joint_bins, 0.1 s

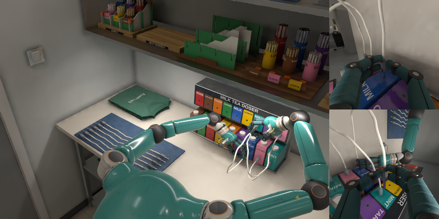R joints 113 80 -57 84 132 -76 -48, 575 -173 244, 14 73 -67, 4 67 74, 8, tips 0 -12 143, 12 12 145, -12 14 146. L joints 105 28 -54 59 109 -65 -57, 610 -141 55, -6 -77 -64, 16 62 -77, 7, tips 0 12 144, 12 -11 145, -12 -14 146. Torso joints 367. Base. Camera -519 -417 1060, 70 46 -55, 55 -84 0

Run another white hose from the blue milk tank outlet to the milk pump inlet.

128 128 128 128 128 128 128 0 128 128 128 128 128 128 128 128 128 131 123 129 116 129 125 122 0 128 125 126 128 131 126 128 130 127 128 128 128 128
